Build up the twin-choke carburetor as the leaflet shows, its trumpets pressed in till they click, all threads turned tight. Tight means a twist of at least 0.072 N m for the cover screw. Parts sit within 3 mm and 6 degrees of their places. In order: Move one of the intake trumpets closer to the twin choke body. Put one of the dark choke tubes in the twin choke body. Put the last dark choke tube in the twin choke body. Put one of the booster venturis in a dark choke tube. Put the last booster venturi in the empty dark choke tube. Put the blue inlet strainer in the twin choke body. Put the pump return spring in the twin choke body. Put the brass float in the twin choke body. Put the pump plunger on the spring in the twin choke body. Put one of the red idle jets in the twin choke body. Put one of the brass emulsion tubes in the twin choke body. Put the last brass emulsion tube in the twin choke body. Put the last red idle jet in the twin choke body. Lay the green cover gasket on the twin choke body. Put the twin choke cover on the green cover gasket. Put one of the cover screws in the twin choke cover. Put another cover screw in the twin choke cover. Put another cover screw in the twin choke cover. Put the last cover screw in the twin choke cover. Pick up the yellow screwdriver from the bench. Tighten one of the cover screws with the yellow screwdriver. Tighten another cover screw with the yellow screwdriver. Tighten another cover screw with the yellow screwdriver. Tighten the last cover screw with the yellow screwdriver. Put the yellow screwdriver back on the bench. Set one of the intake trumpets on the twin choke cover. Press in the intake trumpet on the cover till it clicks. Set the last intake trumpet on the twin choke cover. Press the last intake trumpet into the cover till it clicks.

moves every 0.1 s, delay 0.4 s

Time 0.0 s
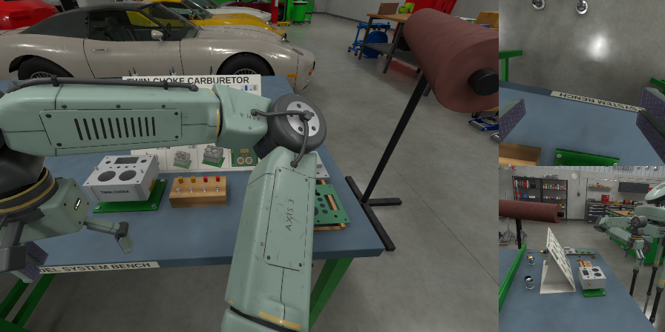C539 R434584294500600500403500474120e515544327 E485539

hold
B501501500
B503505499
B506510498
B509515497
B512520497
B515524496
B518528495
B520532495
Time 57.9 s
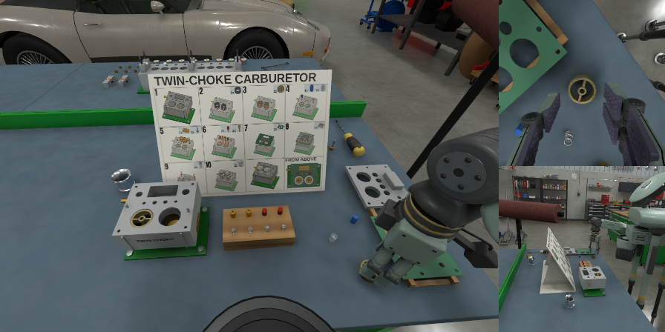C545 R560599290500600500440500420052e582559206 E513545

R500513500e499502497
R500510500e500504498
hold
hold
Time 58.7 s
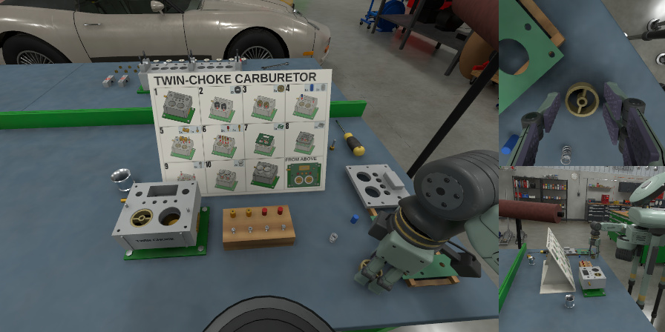C545 R560607290500600500440500420052e581558203 E513545

hold
hold
R500500500500500500494
hold
hold
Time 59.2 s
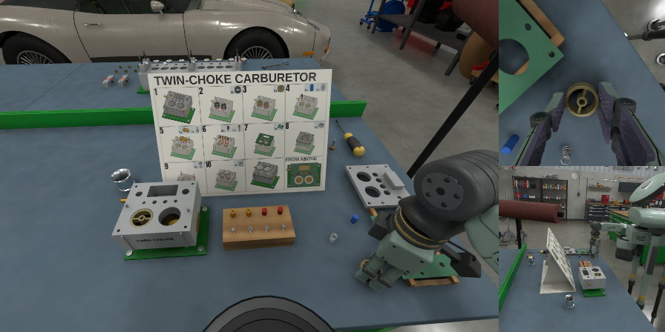C545 R560607290500600500440500420039e581558203 E513545

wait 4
R500493500
R500486500500499500500
R498479500500497500500
R494476501500494500500
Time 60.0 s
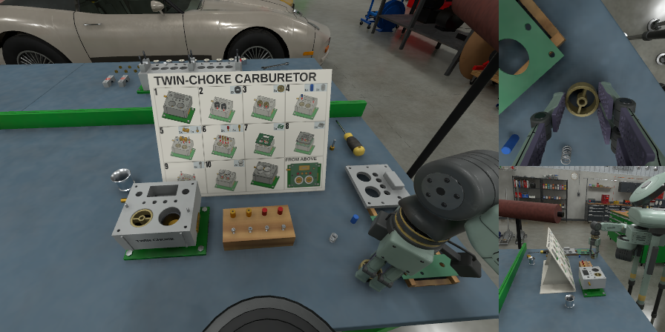C545 R560607290500600500440499420038e581558203 E513545

R483477503500492500500e501486509
R472480505500490500500e502482515
R460483507500488500500e505481522
R453485508500487501500e506480529
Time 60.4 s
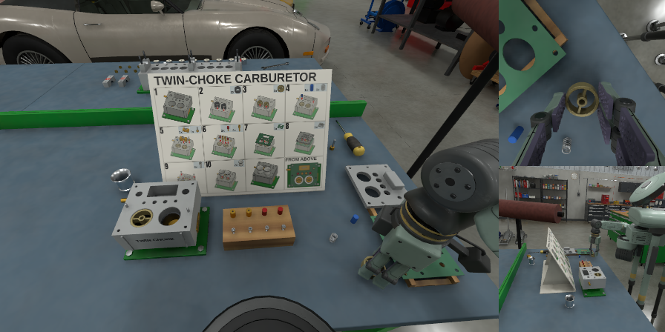C545 R560601290500600500442500419038e580556204 E513545

R450487509500487501500e506478534
R448488509500486501500e504476539
R449488509500486501500e508484548
R449488509500486501500e510491559
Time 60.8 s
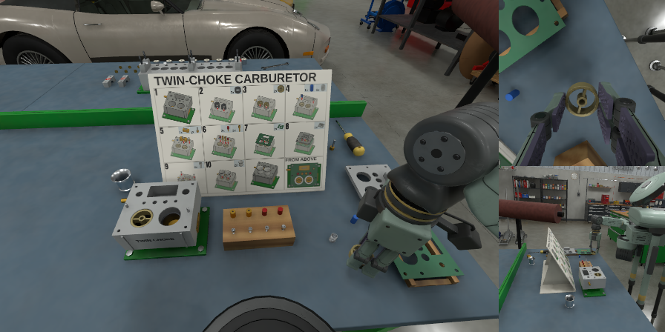C545 R549593292501600500454500411038e581549210 E513545

R449489509500486501500e507494568
R448488509500486501500e502494574
R449488509500487501500e495498581
R449488509500487501500e487502588
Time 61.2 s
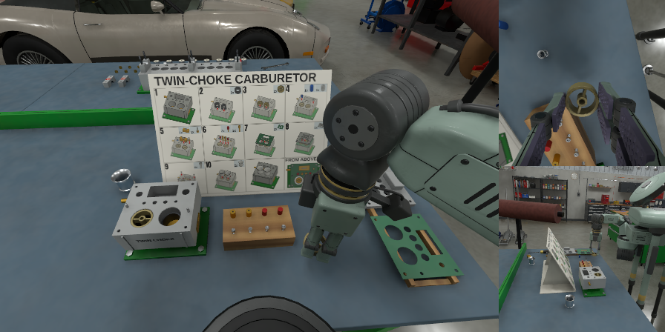C545 R525586296501600500475500403038e585539234 E513545

R448488509500486501500e477500584
R448488510500486501500e468497577
R448490509500486501500e461498571
R450493509500487501500e458499562
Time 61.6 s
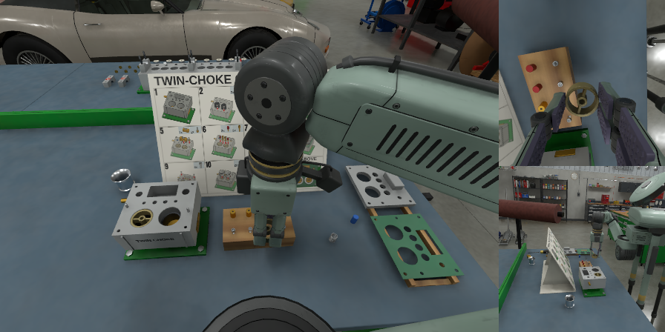C545 R506582299501600500493500400038e584536258 E513545

R453496508500488501500e456505557
R459499507500489501500e460505544
R468505506500491501500
R477509505501493501500
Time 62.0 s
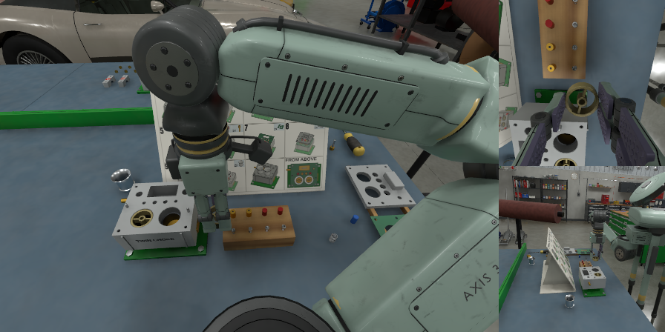C545 R481576303500600500516500401038e566535298 E513545

R486511503501496500500
R494511501500498500500
R499507500
hold
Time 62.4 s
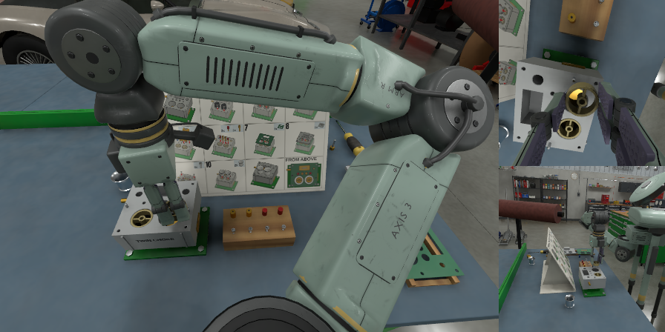C545 R464577306500600499530499405038e551536312 E513545

hold
hold
R500501501
R500502502
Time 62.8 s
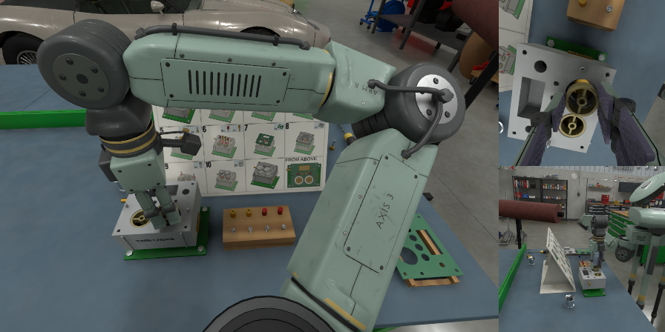C545 R462581306500600500533499406038e550537314 E513545

R500503501
R500505500
R500506500
R500506500
hold
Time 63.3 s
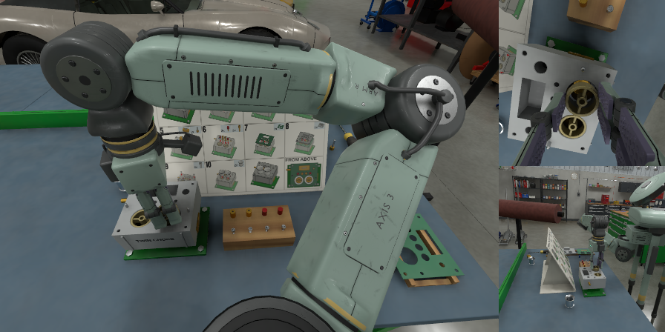C545 R462581307500600500533500406038e550537314 E513545

hold
hold
R501500500500500500514
hold
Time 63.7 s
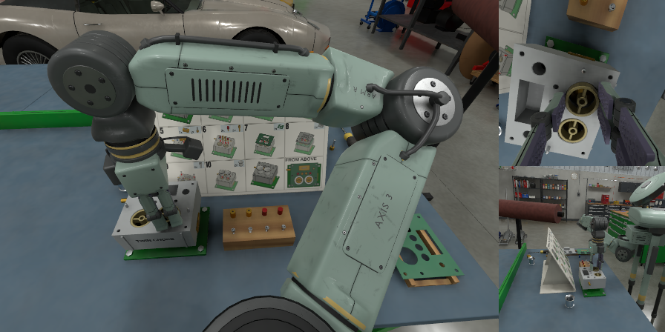C545 R462584307500600500533500406038e550538314 E513545

R500500500
hold
hold
hold
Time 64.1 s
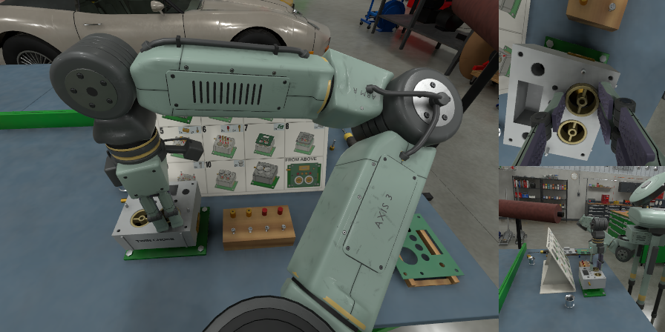C545 R462584307500600500533500406040e551538314 E513545

R501496500500500500470
R503487500500501500500
R512483502500503500500
R525486503500505500500e523501483
R539493505500508500500
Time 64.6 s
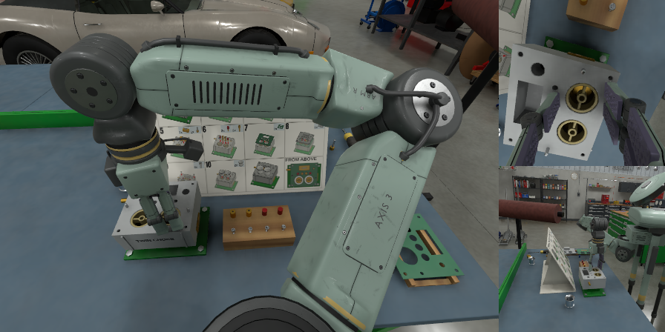C545 R462584307500600500533500406053e551538314 E513545

R549500506500510500500
R553506506500510500500e544525467
R555509506500510499500e544518455
R555510506500511499500e540510445
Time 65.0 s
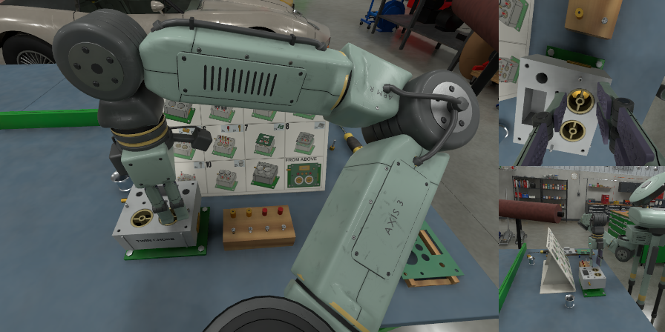C545 R470578308500600500528500404027e560540308 E513545

R554511506500511499500e536505437
R554513506500511499500e528501434
R555514506500511499500e522501434
R555513506500511499500e515499437
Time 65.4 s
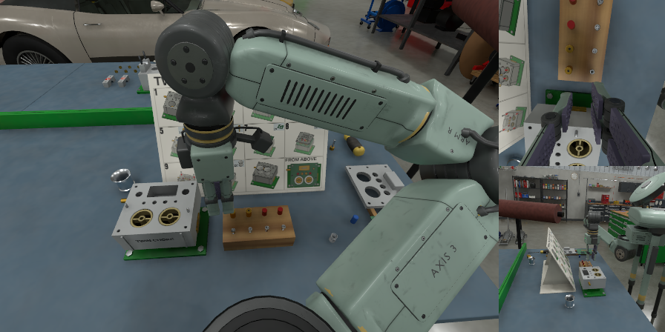C545 R493580310499600500513500401023e579548289 E513545

R553512506500511500500e509502446
R554512507500511499500e504499450
R554513507500511499500e503503457
R553513507500510499500e503510468
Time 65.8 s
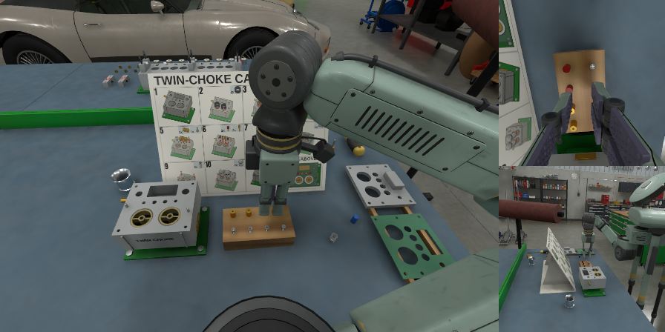C545 R516586313499600500496500400023e589549261 E513545

R553513507500510499500e500504471
R548513506501510499500e496496474
R540511505501508499500e497498482
R530511504500506499500e500504491
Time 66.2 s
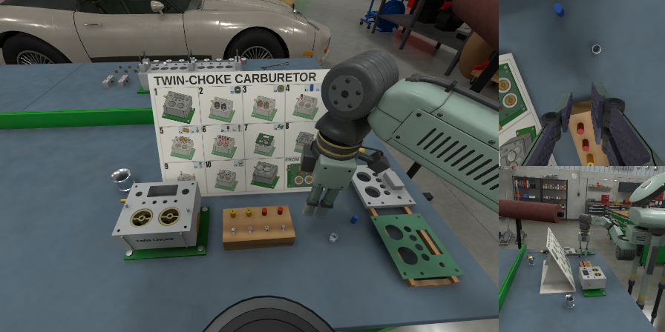C545 R539591316499600499480499402023e591552243 E513545

R520511504500504499500e502507496
R510508502e501504498
hold
hold
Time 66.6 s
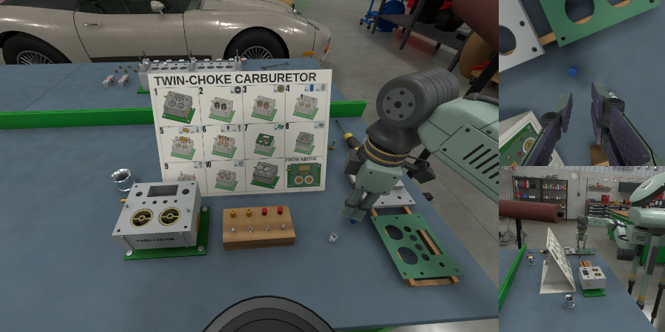C545 R558596318499600500467500405023e590552235 E513545

hold
hold
hold
R499500501
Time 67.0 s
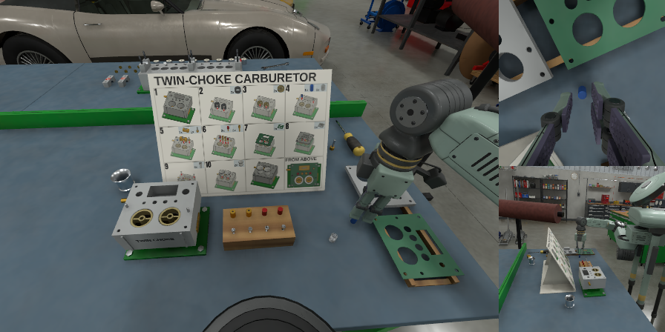C545 R562599319500600500465500406023e590553234 E513545

hold
hold
hold
R500504500
R499508500
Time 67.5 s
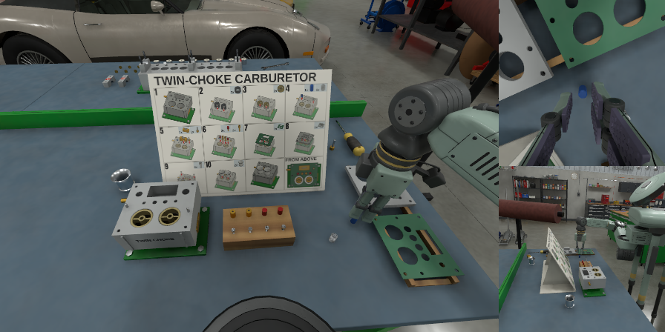C545 R562599319500600500465500406023e590553235 E513545

R499512500
R499512500
R500510500
R500508500
hold
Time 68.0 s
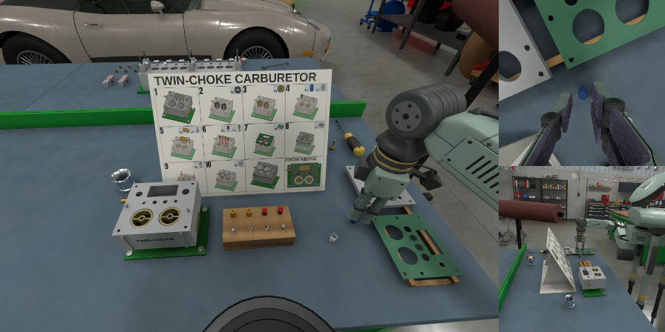C545 R562602319500600500465500406023e591555235 E513545

R500501500
R500500500500500500486
hold
hold
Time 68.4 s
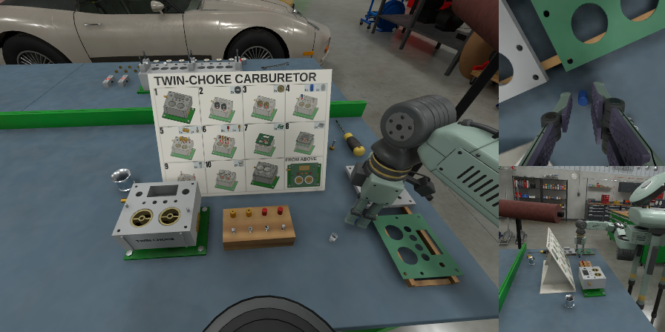C545 R562605319500600500465500406023e591557235 E513545

hold
hold
hold
R500500500500500500497
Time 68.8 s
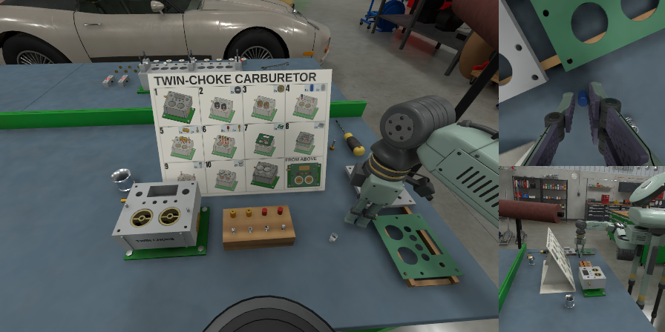C545 R562606319500600500465500406011e591557235 E513545

hold
hold
hold
hold
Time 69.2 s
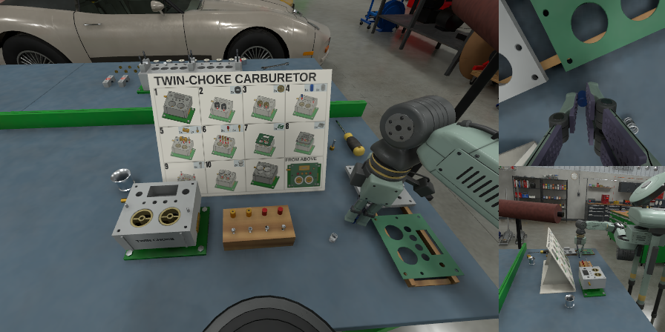C545 R562606319500600500465500406010e591557235 E513545

R500492500
R500484500e497489501
R497478500
R493476500
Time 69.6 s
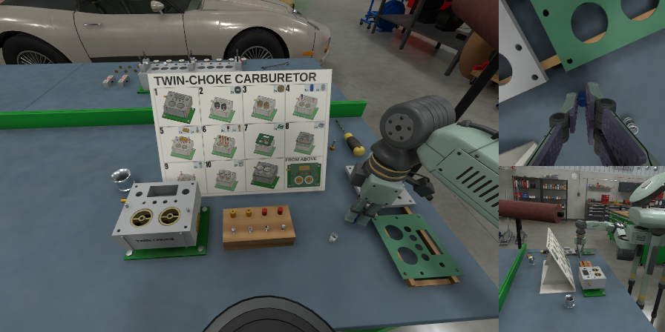C545 R562606319500600500465500406009e591557235 E513545

R480477501
R467481501e496482512
R455484501e494478517
R449486500e493477521
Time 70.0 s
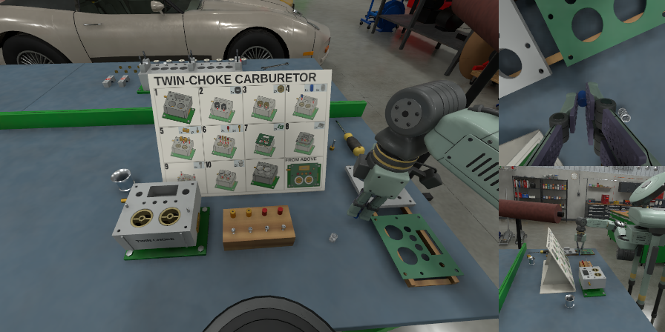C545 R560597319500600500465500406009e590552236 E513545

R446488501e492477525
R446489501e495487533
R445489501e497496543
R445489501e496502551
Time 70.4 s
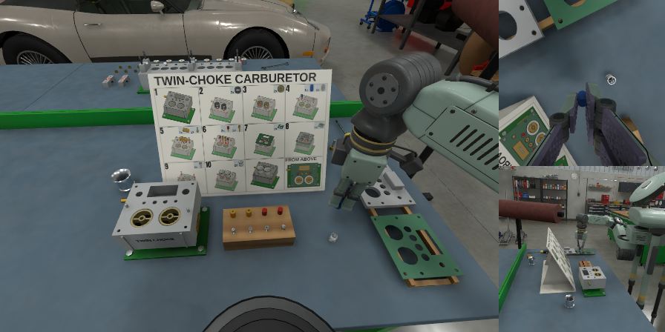C545 R546590319500600500465500406009e588546240 E513545

R444489501e490495550
R446489501e485494551
R446488501e481497555
R445489501e476498557
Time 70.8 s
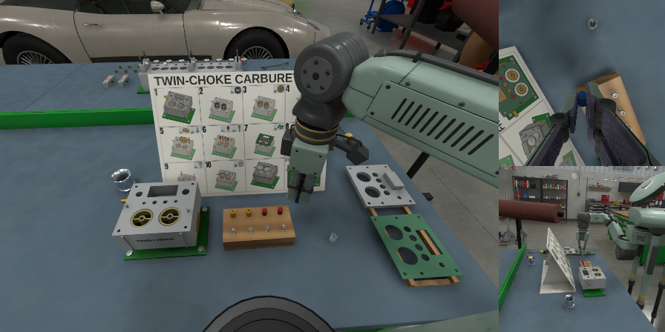C545 R522585320501600500465500406009e586539254 E513545

R446490501e471498556
R446490501e466499555
R445492501e460500553
R444494501e455502551
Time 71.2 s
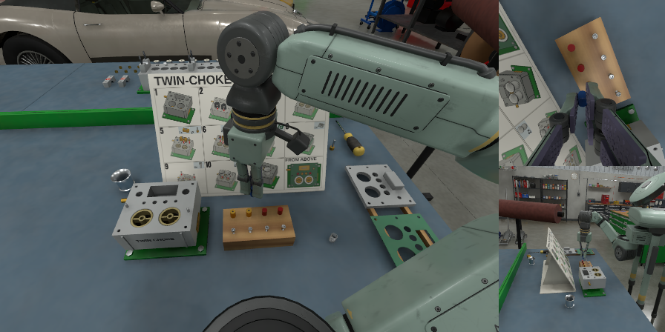C545 R499580320501600500465500406009e579537277 E513545

R446495501e454498542
R447496501e452501538
R451497501e454500530
R455499501e457503526
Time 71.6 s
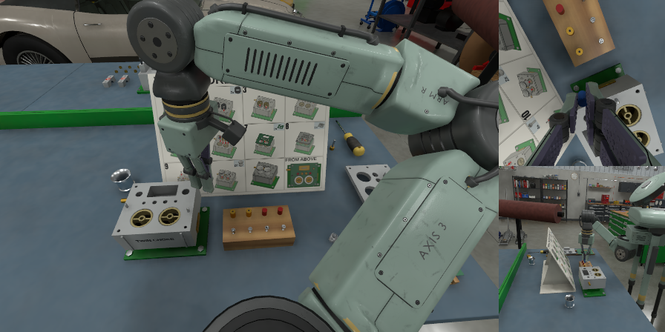C545 R472576320501600500465500406009e559536306 E513545

R462503501e463508522
R472508501e474509516
R484511501
R493510500
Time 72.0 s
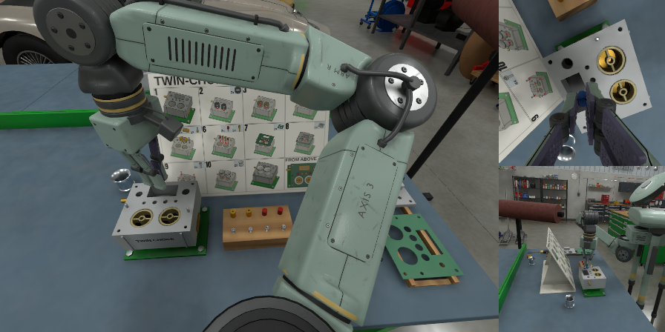C545 R451575320501600499465500406009e538536320 E513545

R498506500
hold
hold
R500500500
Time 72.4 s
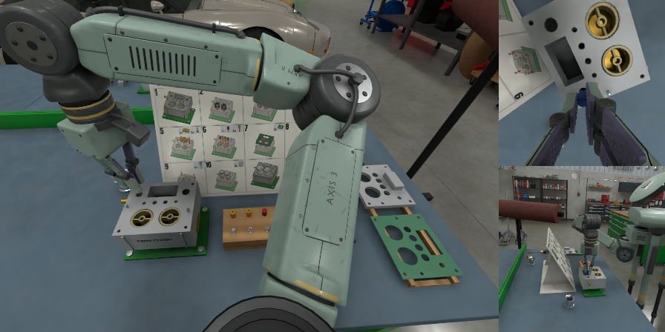C545 R443579320500600500465500406009e530539324 E513545

hold
R500501500
R500502500
R501503500
R500504500
R500505500
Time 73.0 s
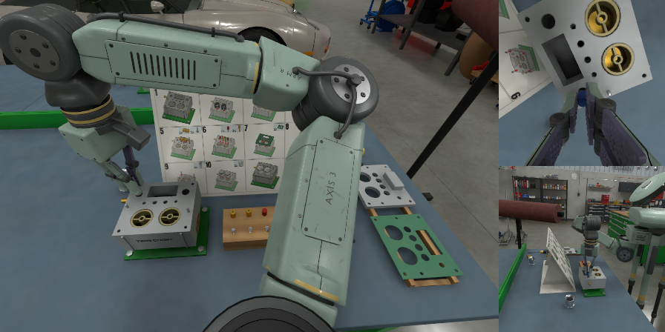C545 R442579320500600500465500406009e530539325 E513545

R500506500
R500506500
R500506500
R500505500
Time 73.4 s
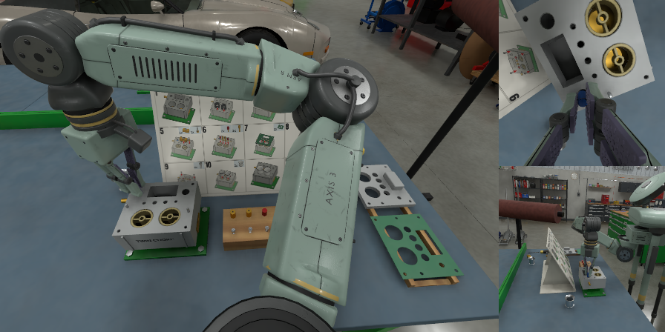C545 R442581320500600500465500406009e530539325 E513545

R500505500
hold
hold
hold
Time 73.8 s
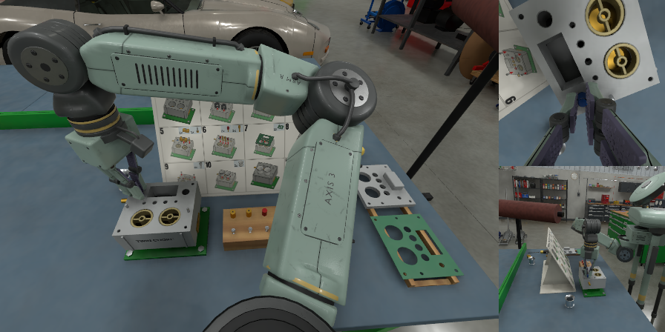C545 R442584320500600500465500406009e531541325 E513545

R500500500500500500513
hold
hold
hold
